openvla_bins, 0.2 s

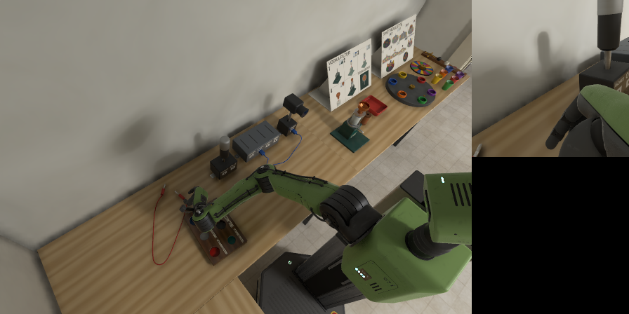R -209 173 1160, -63 17 76, 39 -78 49, 13, tips 15 27 124, 15 67 125, 6 43 74, -10 40 66. Base. Camera 1130, 6 -57 -82

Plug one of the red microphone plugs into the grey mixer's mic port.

130 135 136 120 132 137 35 128 128 128 128 128 128 128 128 128 128 128 128 128 128 128
